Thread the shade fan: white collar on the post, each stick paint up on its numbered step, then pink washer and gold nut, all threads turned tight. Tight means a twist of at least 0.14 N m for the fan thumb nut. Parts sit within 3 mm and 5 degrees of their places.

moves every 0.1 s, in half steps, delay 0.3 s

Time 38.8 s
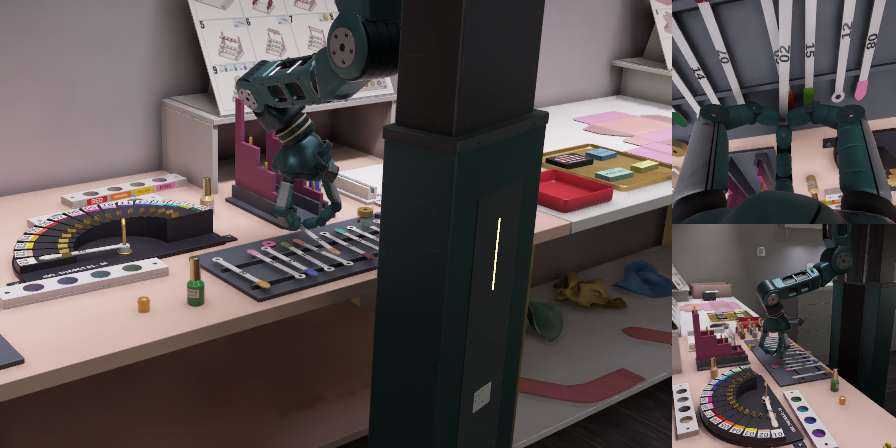C520 R488632617496600499400496503011t500486636i512507636m488507636e513549571

R454492479499538510500
R456492480499540510500t500504498
R454492481499540510500i496497497
R456490481496538511500
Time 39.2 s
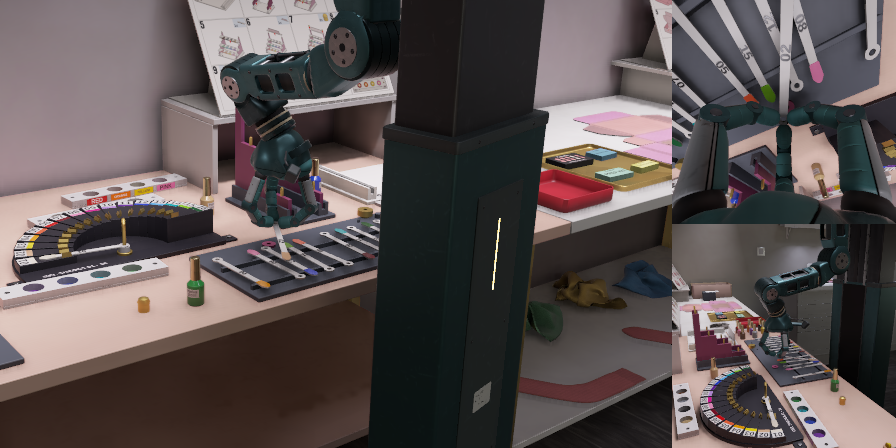C520 R479630612491600502405491531010t500486636i512507636m489507636e512550573

R456488480496538511500
R456486480496538511500
R456480481494538511500
R455476483493538510500
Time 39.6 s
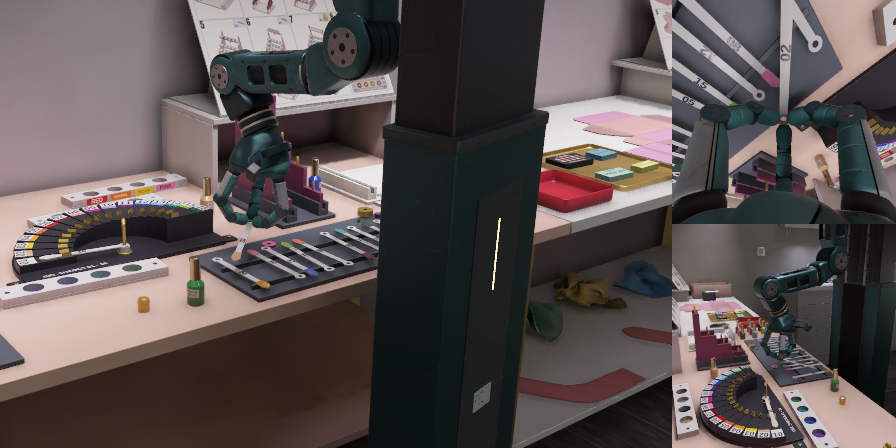C520 R469628608484599505419484556010t500486636i512507636m489507636e511550574

R452476485491538508500
R450476486490538505500
R447478487489538501500
R445482489489538496500
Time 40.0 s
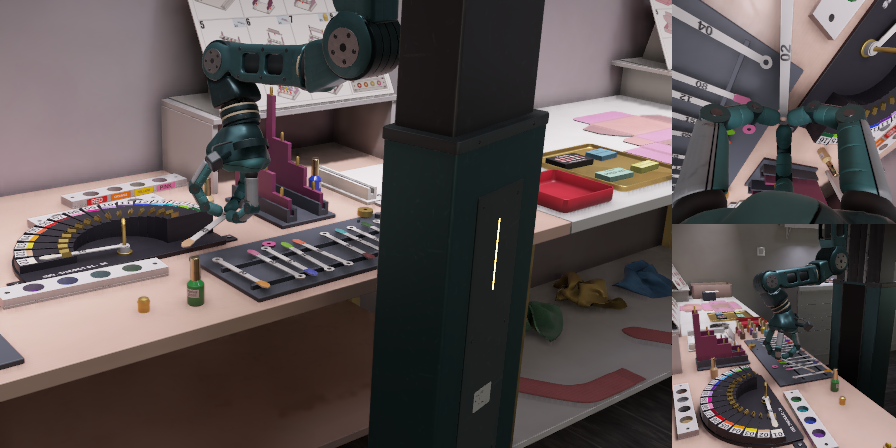C520 R459624604479598506439482577010t500486636i512507636m489507636e511550574

R444488492490538493500
R444492492489538490500
R444496492490538491500
R441498494491536489500
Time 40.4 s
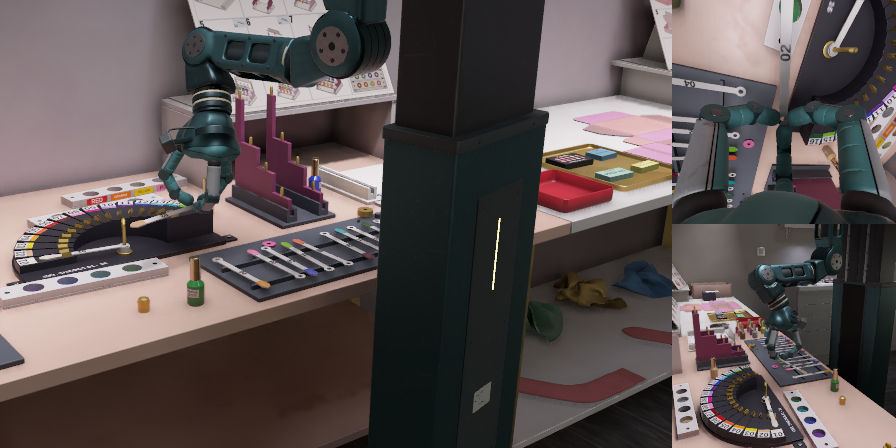C520 R447619601482598505466490593010t500486636i512507636m489507636e505550579

R443498494493536489500
R443500494493538489500
R446504493495536490500
R449504494497534491500
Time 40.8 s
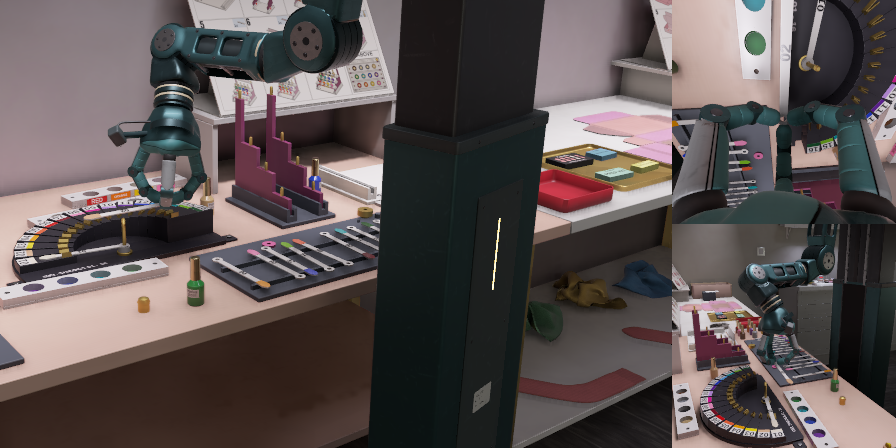C520 R436619600491600502488497599010t500486636i512507636m489507636e497549583

R464504495498524493500
R478506497497516495500
R490504499
hold
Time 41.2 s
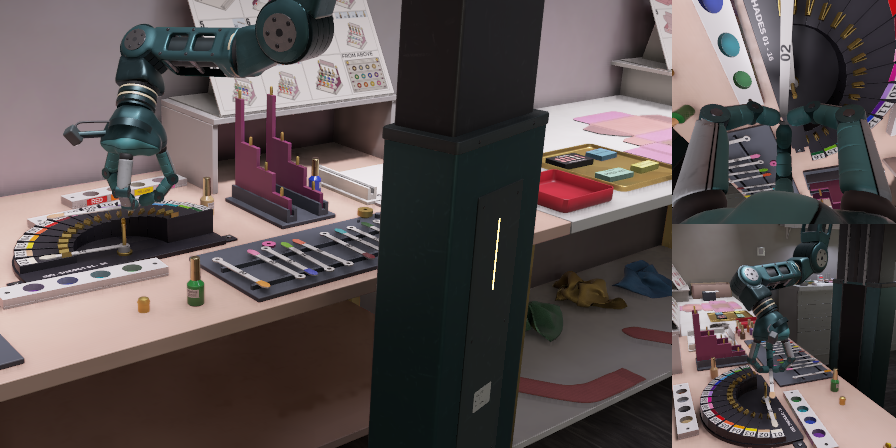C520 R425619599499600501513500599010t500486636i512507636m489507636e487547588

hold
hold
hold
Rt500504497i496497497m502499499
hold
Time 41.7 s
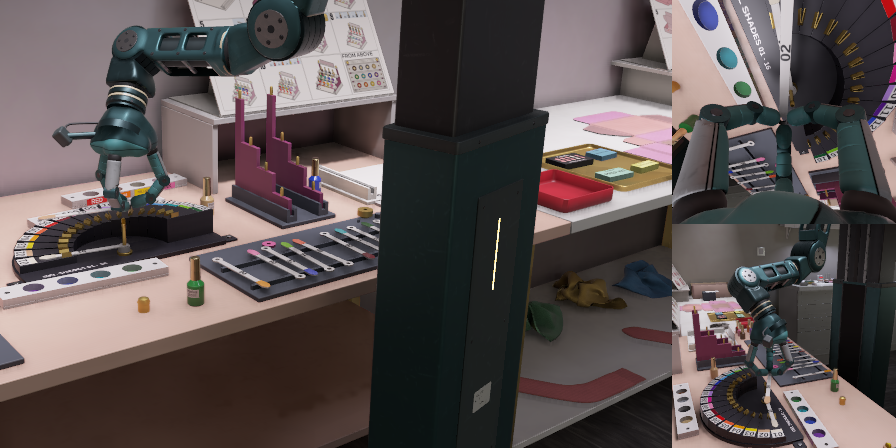C520 R423620599500600500518500598010t500486636i512507636m489507636e484546589

hold
R497508503499498504500
R493516508498496508500
R490518511498496508500
R490518511498496508500
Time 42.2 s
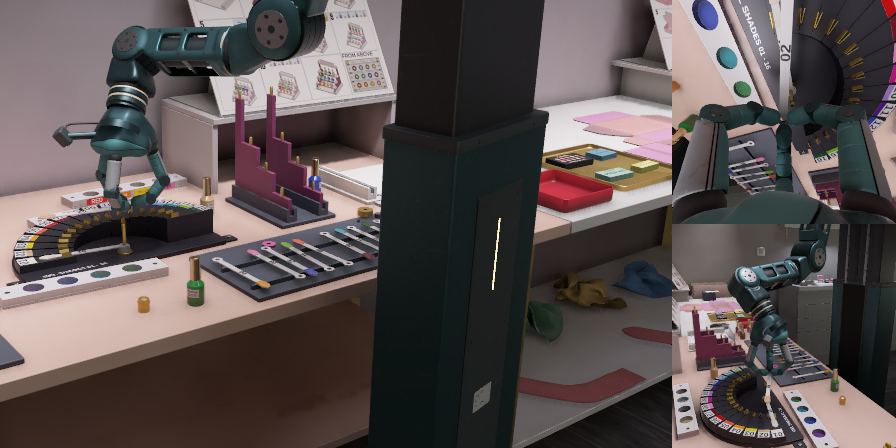C520 R423620599500600500518500598010t500486636i512507636m489507636e484546589

R493516508
R497516503
R500516500
R501516498
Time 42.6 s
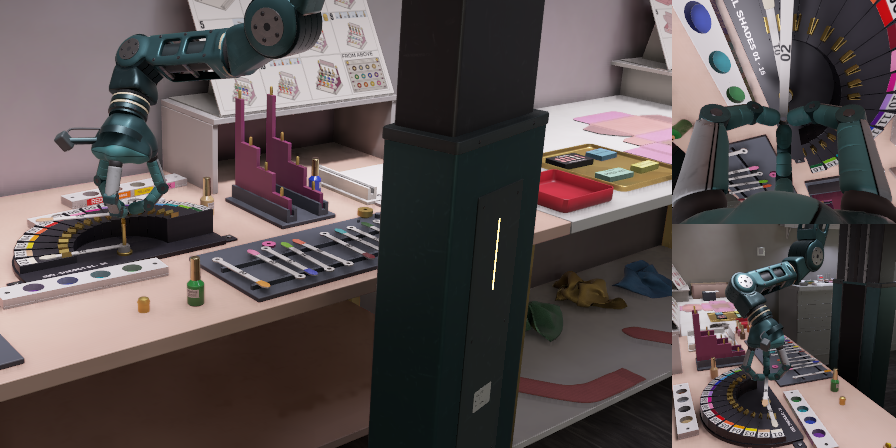C520 R422624600495600498515503599010t500486636i512507636m489507636e483546590

R500524500
R500534500
R500540500
R500538500
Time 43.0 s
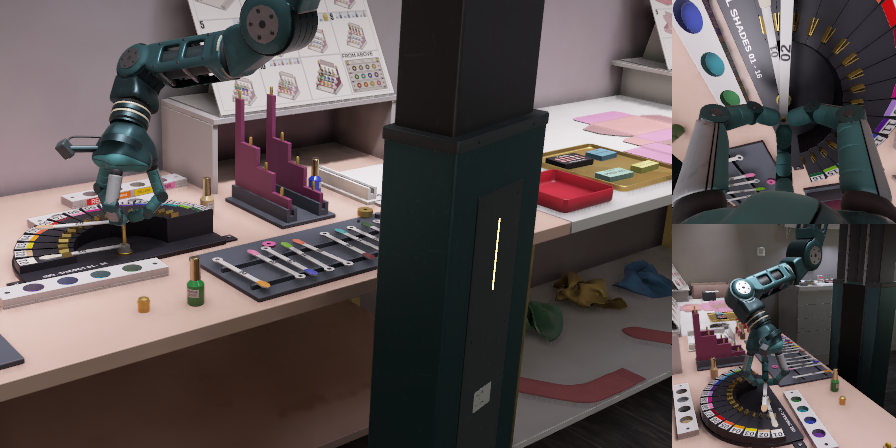C520 R421628601494600498514503599010t500486636i512507636m489507636e481545592

R500526500
R500512500t500503498i497497498m502500500
Rt500501499i499499499m501500500
R500502500t500499500i501500500m499500500
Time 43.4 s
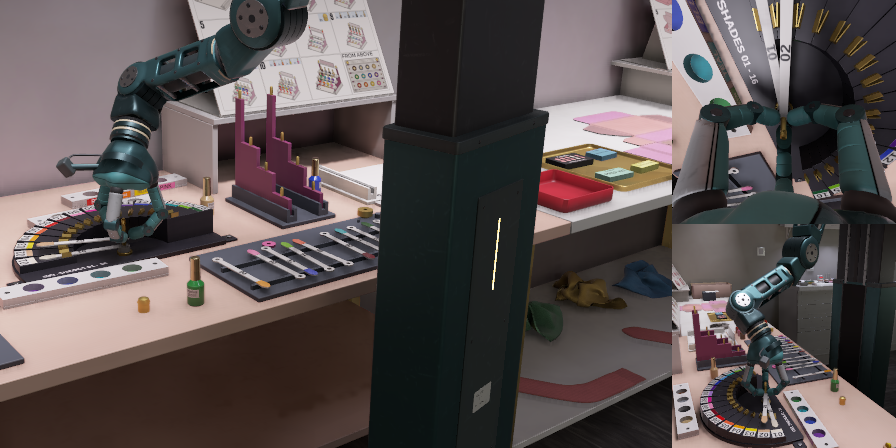C520 R421635601494600498514503599010t500486636i512507636m489507636e476543594

Rt500498500i501501500m499501500
R500500500t500497500i502501500m498501500
Rt500496500i504502500m496502500
hold
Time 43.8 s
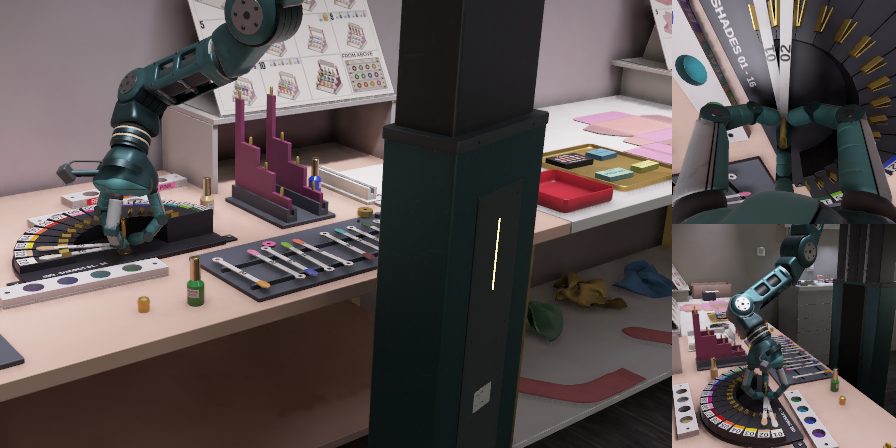C520 R421637601494600498514503599011t500486636i512507636m489507636e476543594

hold
hold
hold
R500480500
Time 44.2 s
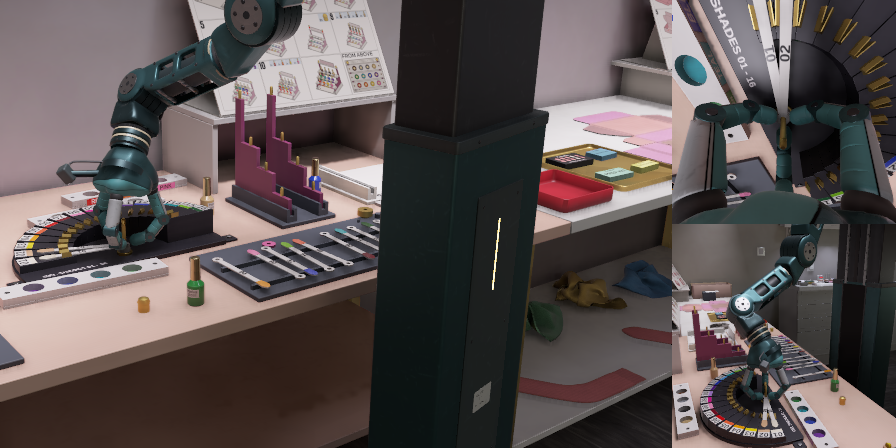C520 R421636601494600498514503599018t500482636i515508636m486508636e476543594

R500458500
R502438501
R508432501502496501500
R527446507502484501500
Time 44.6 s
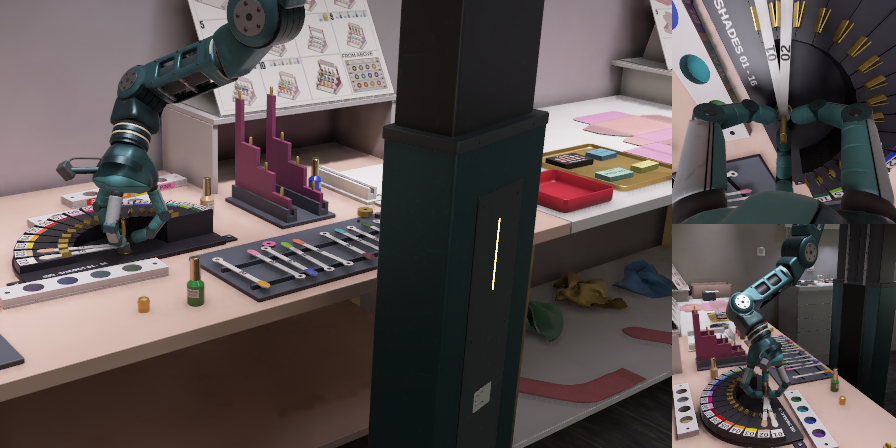C520 R421632601494600498514503599020t500481636i516509636m485509636e479544593

R548470513502472501500
R562490518504464501500
R565502519504462499500
R567514521505460497500
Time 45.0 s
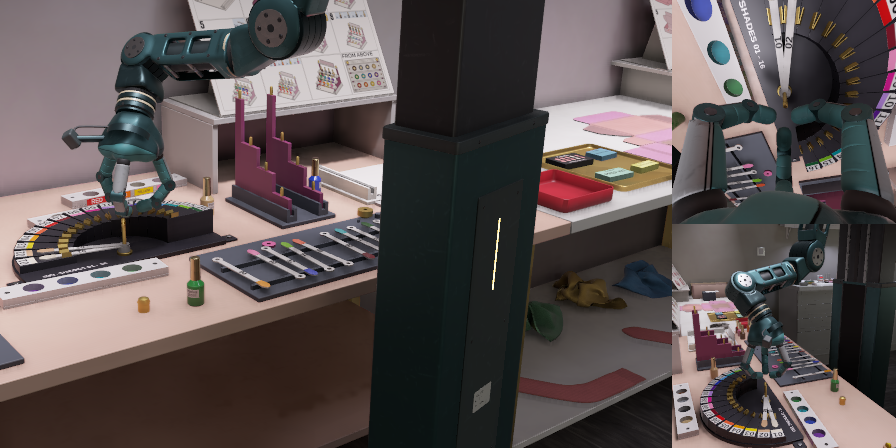C520 R427621602494600498504502600020t500481636i516509636m485509636e486547590

R564522523504460499500
R564528523504460499500
R564532525504462499500
R564532525505462497500
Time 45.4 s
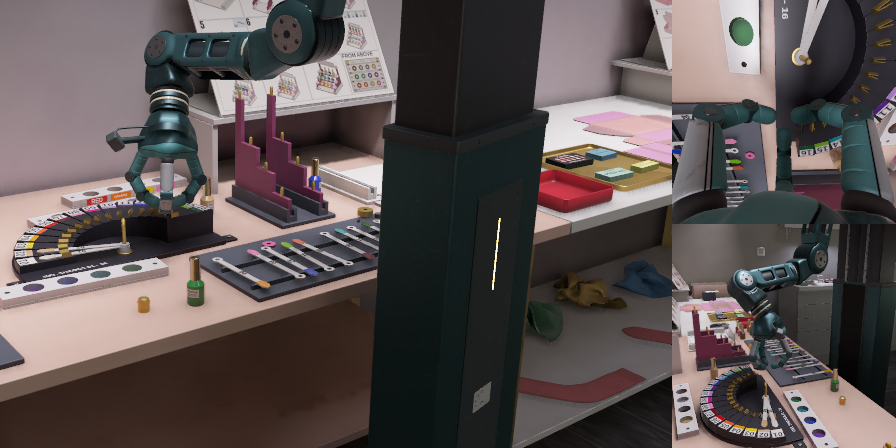C520 R440624607493600500476499597020t500481636i516509636m485509636e492548588

R564530525505460497500
R564526525504460499500
R564522525504460499500
R564516525505460497500
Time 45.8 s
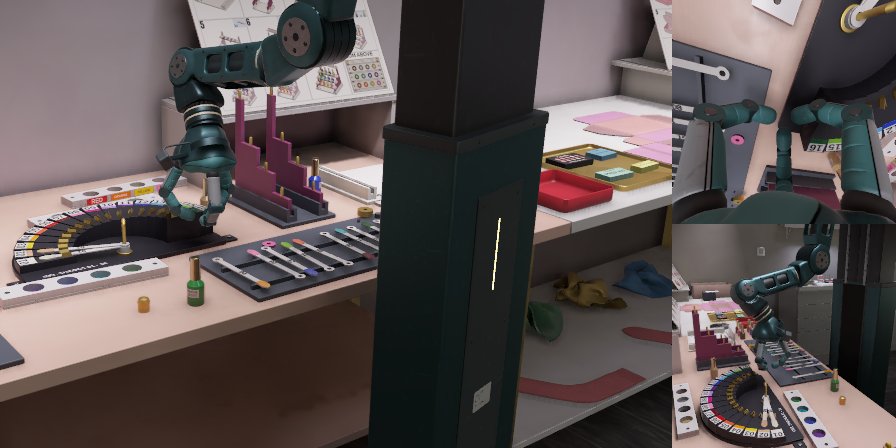C520 R454630612494600501449496586020t500481636i516509636m485509636e496549587

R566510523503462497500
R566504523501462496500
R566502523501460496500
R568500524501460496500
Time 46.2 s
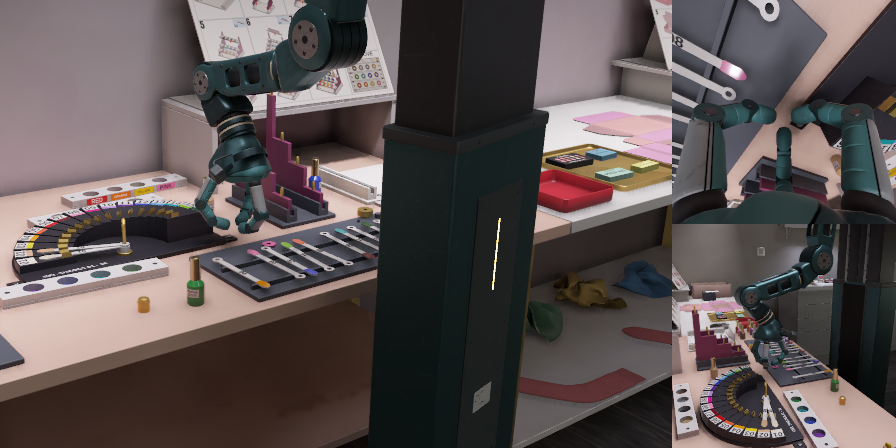C520 R467634617494600501427495568020t500481636i516509636m485509636e500549584

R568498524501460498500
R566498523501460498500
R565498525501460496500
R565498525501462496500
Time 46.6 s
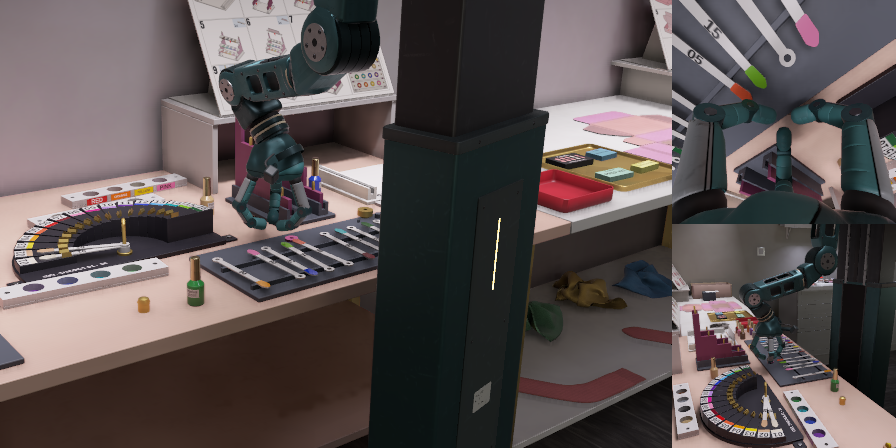C520 R482634622496600500411496545020t500481636i516509636m485509636e504550581

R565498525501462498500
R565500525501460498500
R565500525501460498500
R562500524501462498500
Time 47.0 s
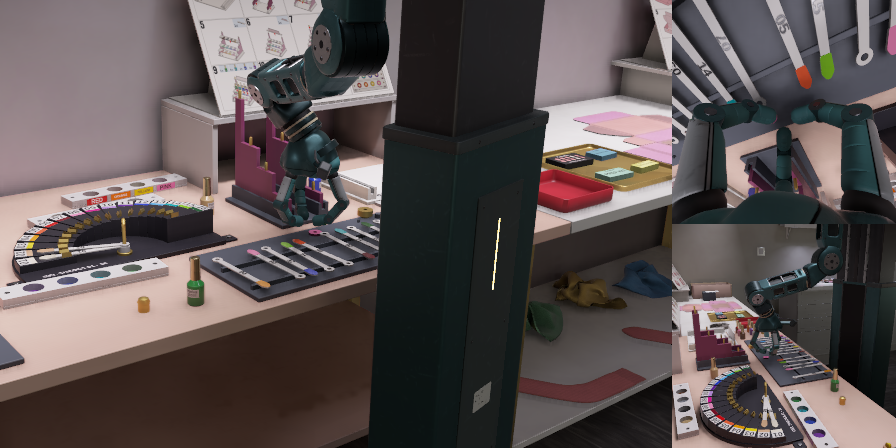C520 R496633627497600498402498518020t500481636i516509636m485509636e507550576

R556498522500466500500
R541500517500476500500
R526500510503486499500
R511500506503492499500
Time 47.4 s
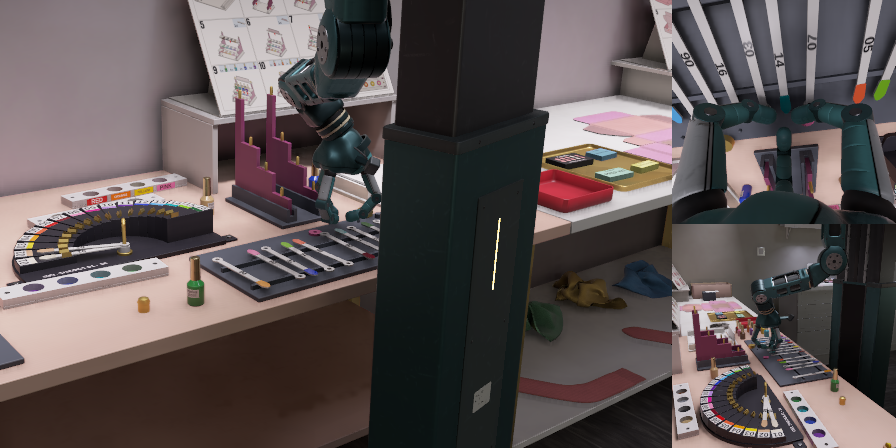C520 R508633631498600497400498494020t500481636i516509636m485509636e508550574

hold
R499500502
hold
hold
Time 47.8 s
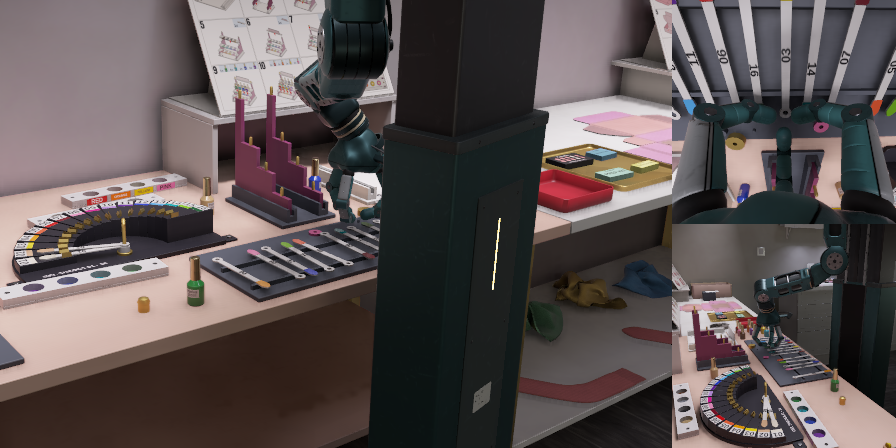C520 R512633633499600497401498484020t500481636i516509636m485509636e508550572

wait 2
R496508501
R493518502500502500500
R494520500
R497518501
R500512500
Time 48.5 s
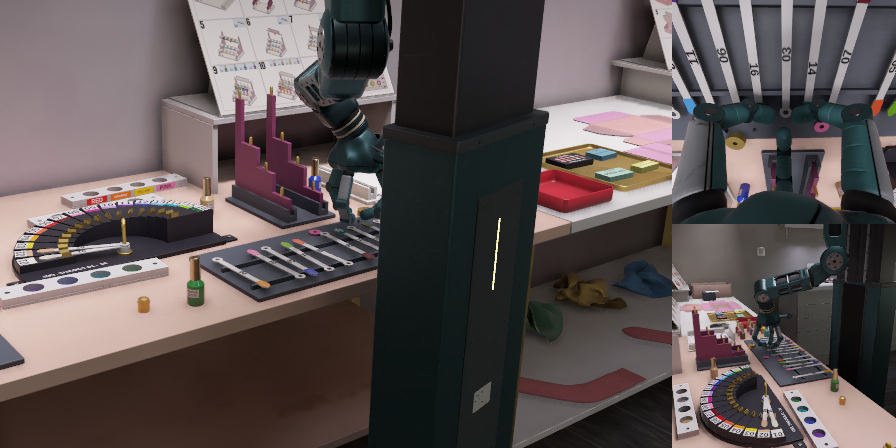C520 R512634633499600498401498484020t500481636i516509636m485509636e507550573

R500506500
R500502500
hold
hold
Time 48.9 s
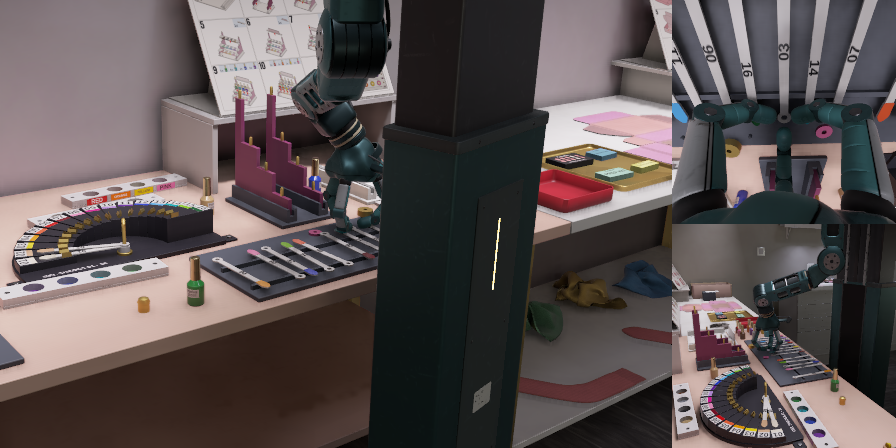C520 R511638633499600497401498485020t500481636i516509636m485509636e507550574

Rt500503500i498499500m502499500
Rt500505500i496498500m504498500
Rt500505500i496498500
Rt500502500i498499500m502499500
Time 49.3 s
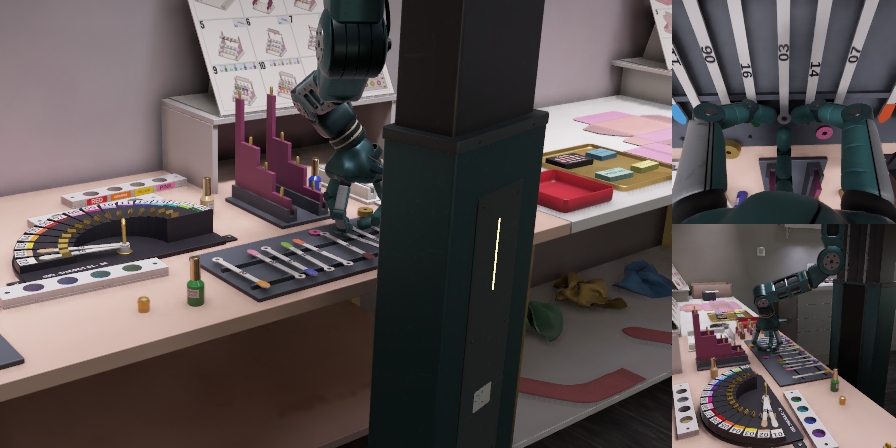C520 R511638633499600498401498485020t500481636i516509636m485509636e507550575

Rt500501499i497498498m502499499
Rt500501500i498499500m501499500
Rt500501499i498499499m502499499
Rt500503498i496498497m503498498
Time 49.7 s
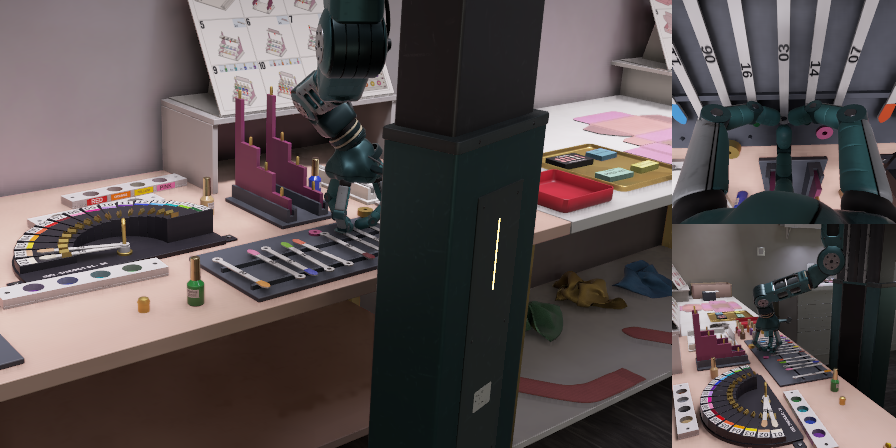C520 R511638633499600498401498485011t500486636i512507636m488507636e507550575

hold
Ri496498497
Rt500502499i497498498m502499499
hold
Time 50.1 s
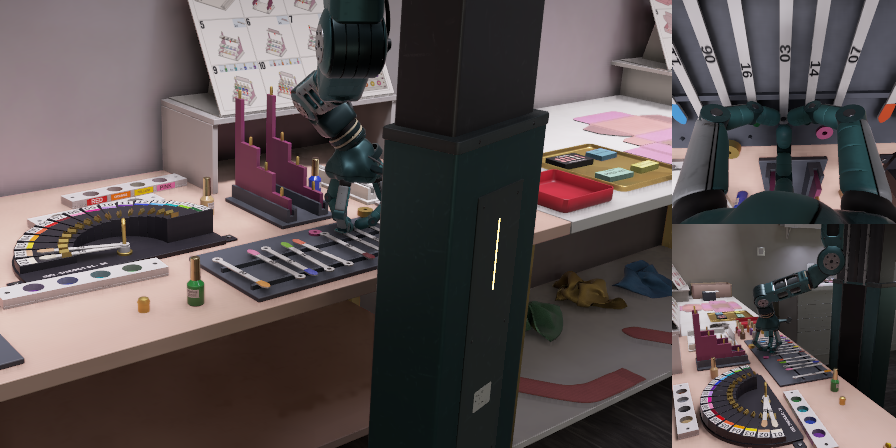C520 R511638633499600497401498485010t500486636i512507636m489507636e507550575

hold
R500496500
R498490499
R493482496500504500500
